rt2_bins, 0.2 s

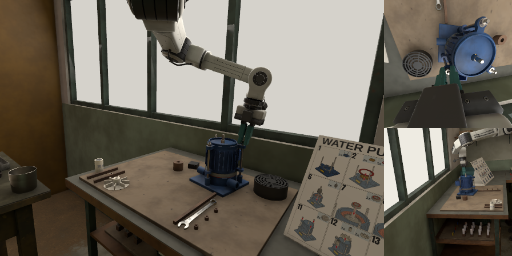R 709 63 186, -9 13 -99, -39 91 16, 12. Base. Camera 114 -444 378, 57 80 -20, 82 -58 4

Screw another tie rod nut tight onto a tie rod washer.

0 128 128 127 118 137 50 255 128 128 128
